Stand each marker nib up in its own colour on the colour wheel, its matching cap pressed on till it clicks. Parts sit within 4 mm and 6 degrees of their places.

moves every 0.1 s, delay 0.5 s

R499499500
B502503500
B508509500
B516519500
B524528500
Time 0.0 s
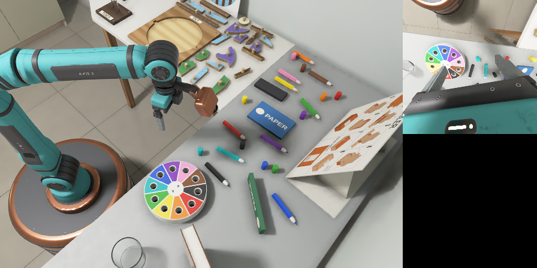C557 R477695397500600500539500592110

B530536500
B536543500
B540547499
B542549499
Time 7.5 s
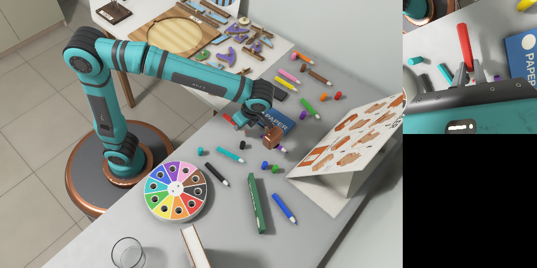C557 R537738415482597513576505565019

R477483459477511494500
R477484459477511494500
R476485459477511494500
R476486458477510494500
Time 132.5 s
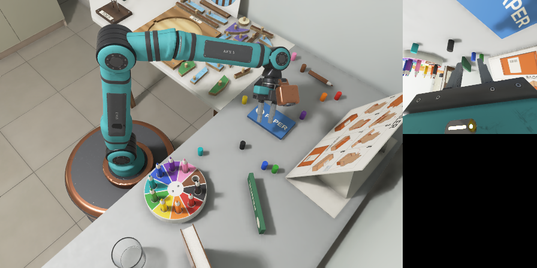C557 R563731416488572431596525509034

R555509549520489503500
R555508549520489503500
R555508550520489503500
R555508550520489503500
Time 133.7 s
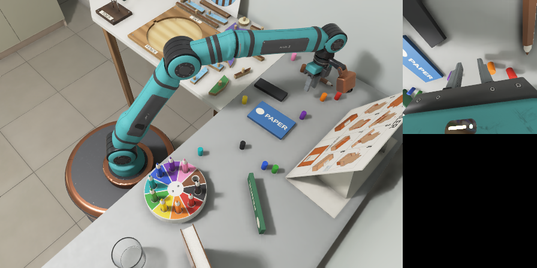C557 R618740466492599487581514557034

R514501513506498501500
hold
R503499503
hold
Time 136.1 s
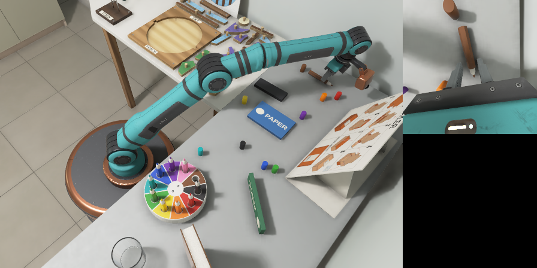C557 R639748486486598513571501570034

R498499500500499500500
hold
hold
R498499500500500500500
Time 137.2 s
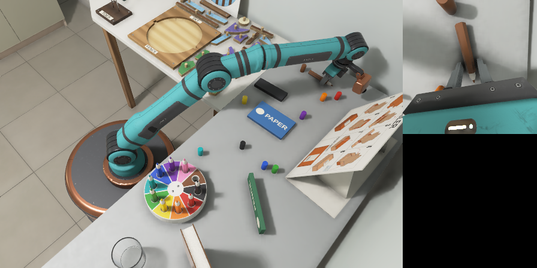C557 R640754486487598513571500570024

R499491499
R498482497
R495472493498501500500
R488465483495503499500
R479461472491505499500
R468462462488508499500
R460465456485509498500
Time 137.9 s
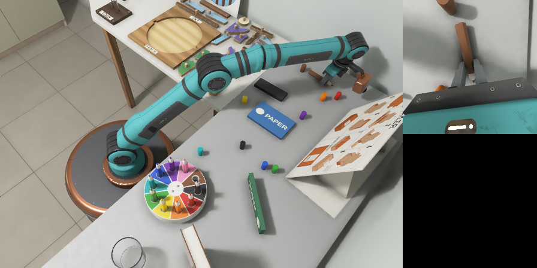C557 R640753486486598513571501571019

R454470453484510498500
R451473452482510498500
R449476451482511498500
R448479451482511498500
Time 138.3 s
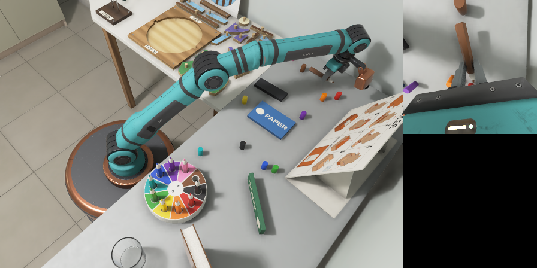C557 R635742480487599507574504568019

R447480451482511498500
R446481451481511499500
R445482452481511499500
R445483452481511499500
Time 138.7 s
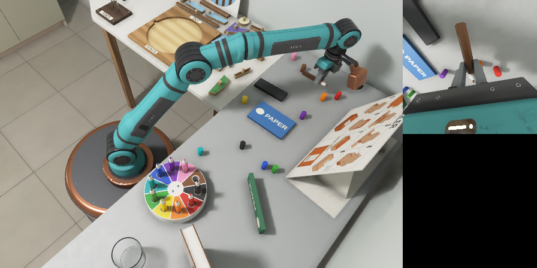C557 R621733465489599491581514557019

R444483452481511498500
R444483452481511498500
R444484453482511498500
R444484453482511499500
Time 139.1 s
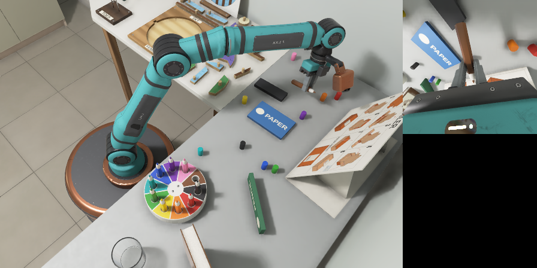C557 R604727449489596472588522542019

R443485453482511499500
R443485453481512499500
R442486453481512498500
R443487453481512498500
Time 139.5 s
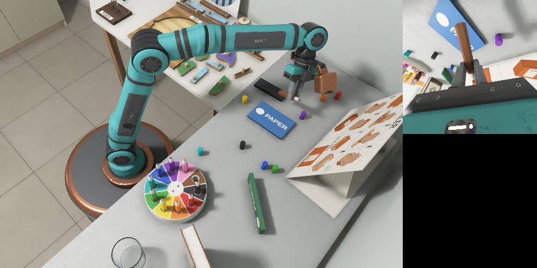C557 R586722434487588454593527526019

R443488454481511499500
R442489454481511499500
R442490454482512499500
R442491454482512498500
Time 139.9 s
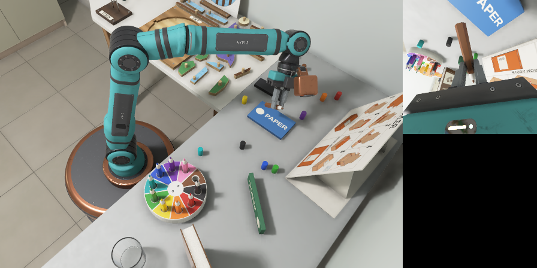C557 R568717418482578440595529508019

R442493454482512498500
R442495455481511498500
R441498455481511499500
R441500456481512499500
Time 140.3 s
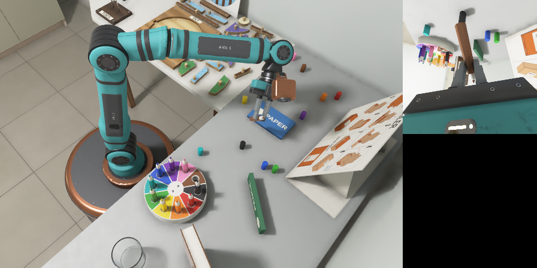C557 R550714403475564427596526489019

R442504456482512499500
R443507457483512498500
R446511460484511498500
R450514464485510498500
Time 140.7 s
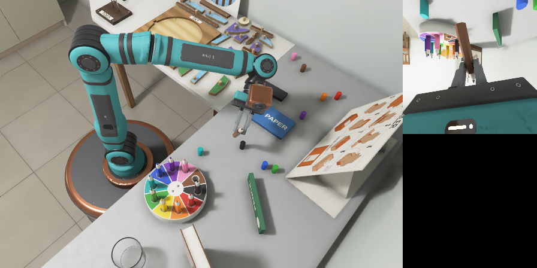C557 R531712388466549420594520472019

R458515469487508499500
R466514475489507499500
R474512482492505500500
R482509488495503500500
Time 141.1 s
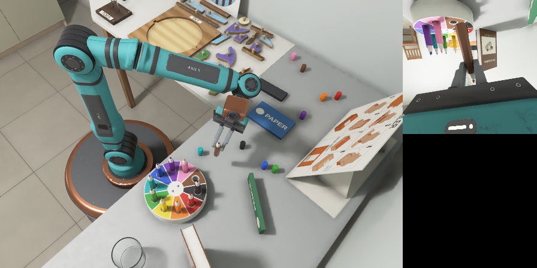C557 R510714372455531417589509455019

R489505493497502500500
R494502496
hold
hold
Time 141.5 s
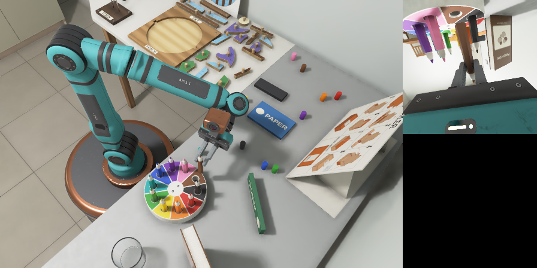C557 R499718363449522417585502448019

hold
hold
hold
R499500501
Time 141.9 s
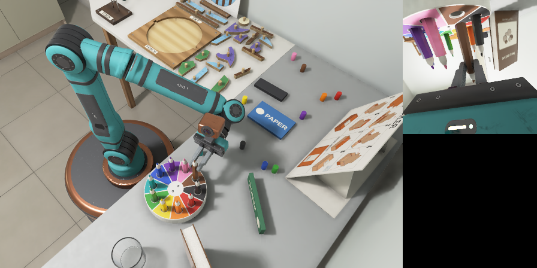C557 R496720361447519417584500446019

R500500501
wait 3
R498502500
R498506501
R498509501
R498510501501500500500
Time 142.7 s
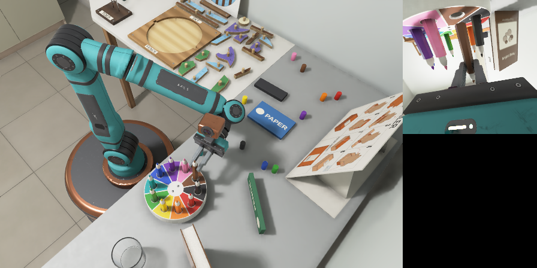C557 R496720361447519417584500446019

R499512500
R498514500
R499517500
R499518500
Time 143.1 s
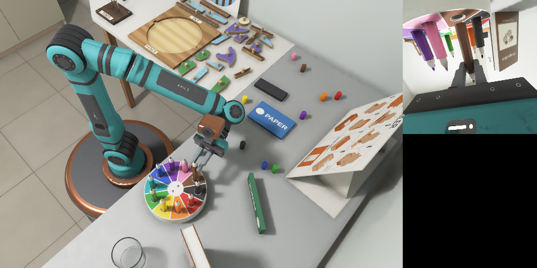C557 R496722361447519417584500446019

R499518500
R499516500
R499511500
hold
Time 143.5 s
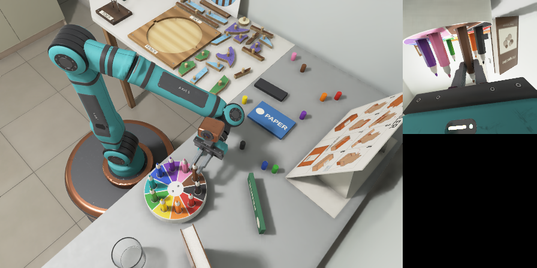C557 R495726361447519418584501446019

hold
hold
R499499500
hold
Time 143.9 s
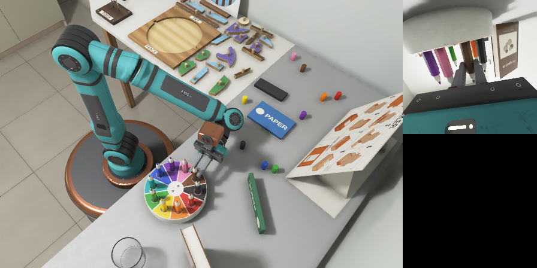C557 R495732361447519418584501446019

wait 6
R499499500500500500515
hold
hold
hold
R500499501
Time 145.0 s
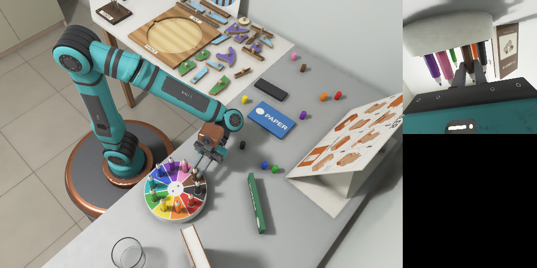C557 R495733361447519418584501446019

R502497505
R506495512
R513490523502499499500
R520487533504498499500
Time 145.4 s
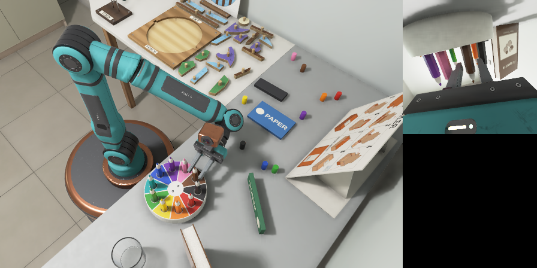C557 R495733361447519418584501446034

R528486544507496499500
R534487552510494498500
R538490557513493498500
R540493559514492498500
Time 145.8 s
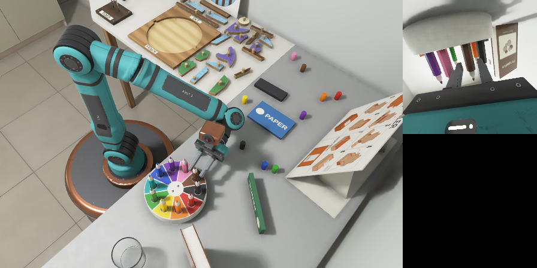C557 R497732363447519418584501446034

R542497559515492498500
R543499559516491498500
R543501559516491498500
R543501559516491498500
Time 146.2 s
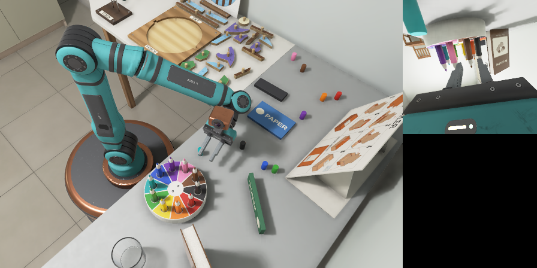C557 R506728378451527417587504450034

R544502559516491498500
R544502559517491499500
R544502559517491499500
R544503559517491498500
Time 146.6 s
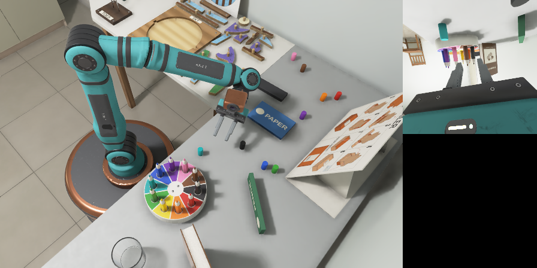C557 R520727397460541418591510460034

R544503559517491498500
R544503559517491498500
R544502560517491498500
R544502560517491498500
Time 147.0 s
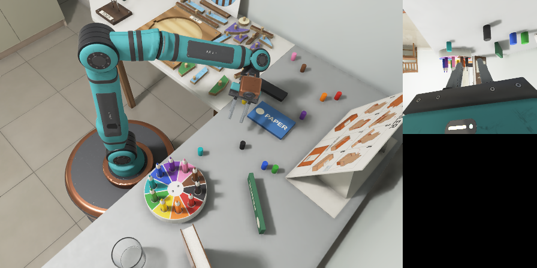C557 R535728417468556424595515472034

R544502560516491498500
R544502560516491498500
R544502560517491498500
R544502561517491498500
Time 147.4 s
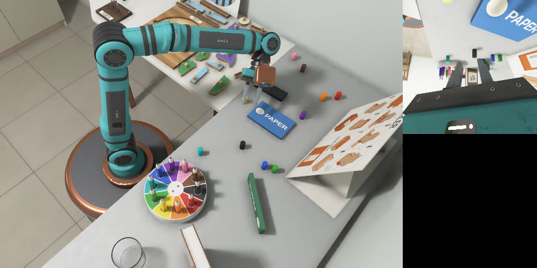C557 R549729436477570433597517484034

R544502560517491498500
R544502561517491498500
R544503561517491497500
R544503561517491497500
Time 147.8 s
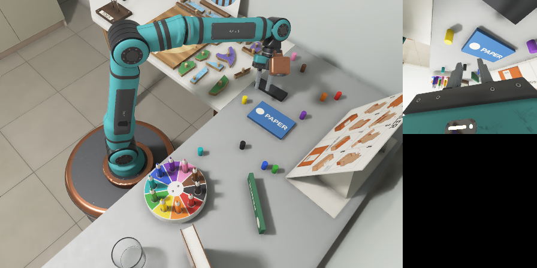C557 R564730456484581444598518497034

R543504561517491497500
R543505561517491498500
R543508560517491498500
R543510559516491498500
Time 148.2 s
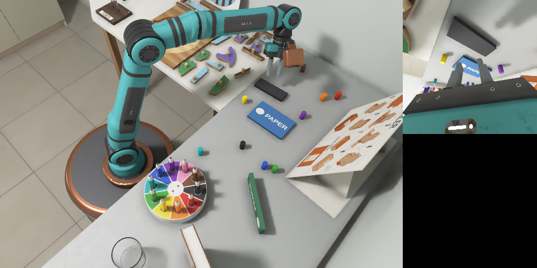C557 R578731476490591459598515511034

R539512555515491498500
R535514549514492498500
R528514540512494498500
R522513531510495499500
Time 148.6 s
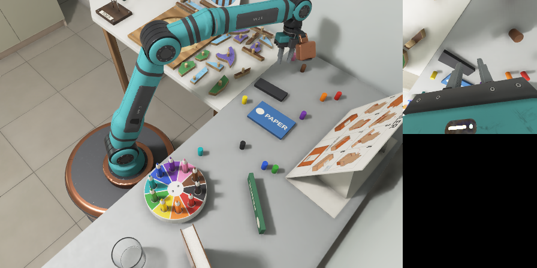C557 R593732497496597476597510523034

R515510522507497499500
R510507514505498499500
hold
hold
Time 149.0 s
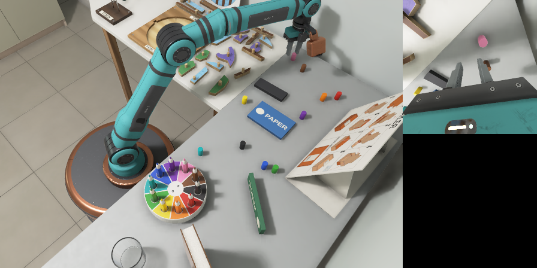C557 R605737515499600491594504534034

hold
R499498500
hold
hold
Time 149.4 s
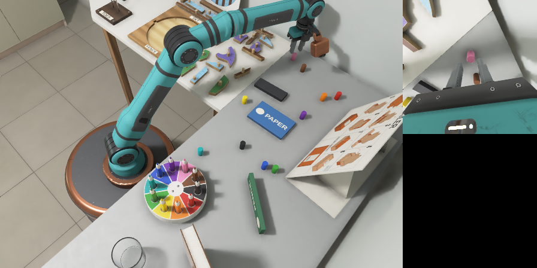C557 R611741522499600499593501537034

hold
hold
R498498499
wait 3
R499499499
R499506499
R499514499
R499522500
R499524500
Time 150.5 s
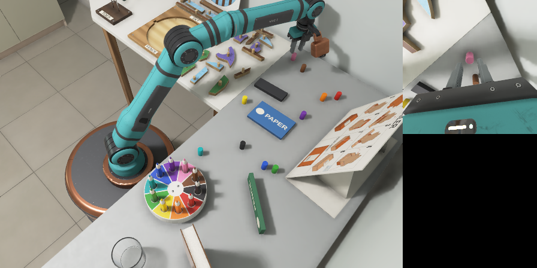C557 R611741522500600500593500537034

R499521500
R498516500
R498509500
hold
R499500499
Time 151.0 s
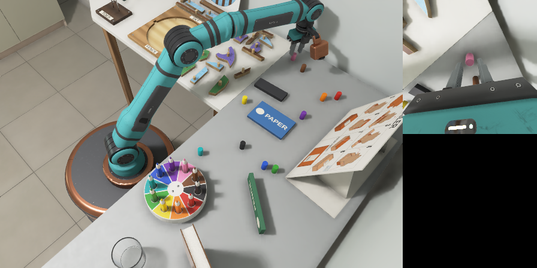C557 R611745522500600500593500537034

hold
hold
hold
R499498500500500500466
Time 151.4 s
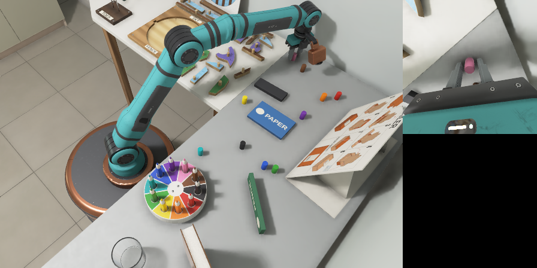C557 R611751522500600500593500537034

hold
hold
hold
hold
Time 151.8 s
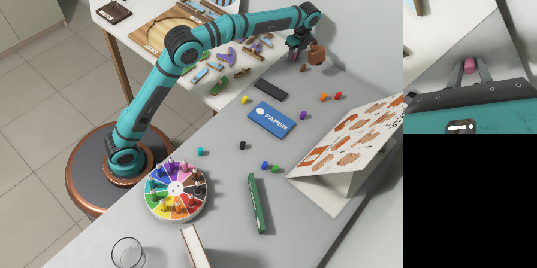C557 R611752522500600500593500537034

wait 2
R498493499
R498486499
R495476495
R490469489500499500500
R480465477500498500500
R471466465500496500500
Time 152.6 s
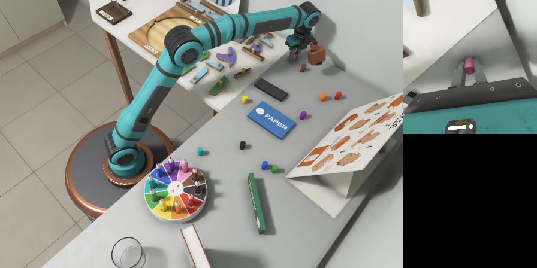C557 R611752522500600500593500537020

R462470455500495500500
R458475449500495500500
R455479446500495500500
R454482446500495500500
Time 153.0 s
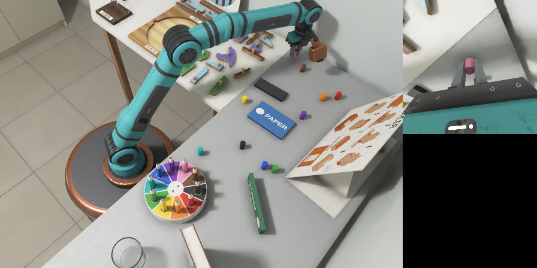C557 R609745520500600500592500538020

R454484445500494500500
R454485445499494500500
R454487444499494500500
R453488444499495500500
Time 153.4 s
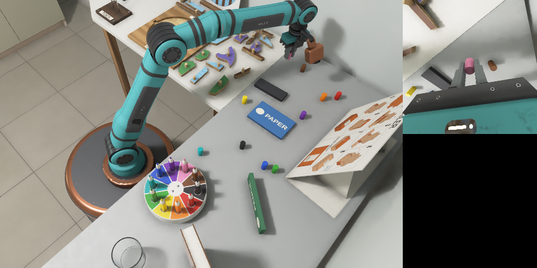C557 R598735506500600500590500543020

R453488444500495500500
R453489444500495500500
R453489444500494500500
R453490444499494500500
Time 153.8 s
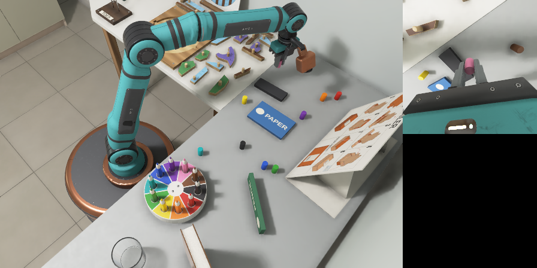C557 R583731488500600500587500549020

R453490444499494500500
R453491444499495500500
R454491444500495500500
R453491444500495500500
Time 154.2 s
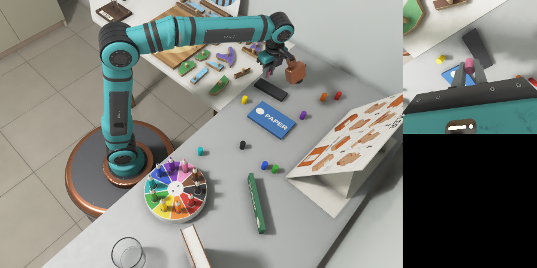C557 R568727470500600501584500554020

R453491444500494500500
R453491444499494500500
R453491444499494500500
R453491444499494500500
